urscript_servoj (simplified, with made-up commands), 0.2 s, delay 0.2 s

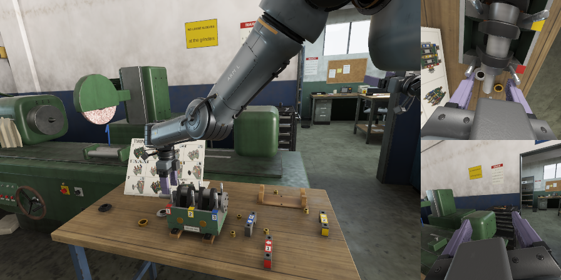R joints 20 54 -64 125 55 -19 23, 535 -207 1333, 97 16 19, 14 -98 10, 80. L joints 22 32 29 43 -51 -73 -96, 438 620 956, 0 1 -100, -96 26 1, 62. Torso joints 676. Base. Camera -355 419 1370, 96 3 -28, 2 -100 -5
right: servoj([0.3473, 0.9454, -1.1086, 2.1780, 0.9640, -0.3279, 0.3971])
right: rq_move(38)
left: servoj([0.3896, 0.5575, 0.5092, 0.7490, -0.8870, -1.2665, -1.6757])
left: rq_move(87)
set_torso([0.676])
set_base([0.000, 0.000, 0.0000])

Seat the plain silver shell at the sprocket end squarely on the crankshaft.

left: servoj([0.3717, 0.5579, 0.4966, 0.7342, -0.8562, -1.2018, -1.6936])
left: rq_move(103)
